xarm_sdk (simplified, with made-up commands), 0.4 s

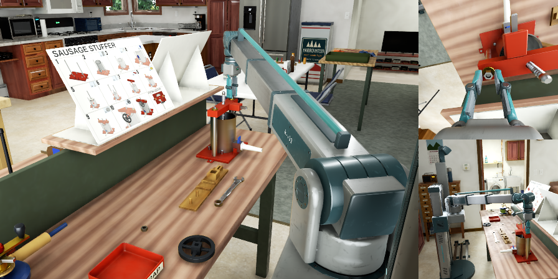R 589 -794 237, 0 -2 -100, 19 98 -1, 25. Base. Camera 48 573 603, 40 -84 -37, -90 -43 0
arm.set_servo_cartesian([589.0, -793.7, 237.2, -179.2, 0.4, 169.3])
arm.set_gripper_position(224)
base.move(0.0, 0.0, 0.0)

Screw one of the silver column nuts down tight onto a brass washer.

arm.set_servo_cartesian([588.8, -793.9, 237.2, -179.2, -0.6, 228.2])
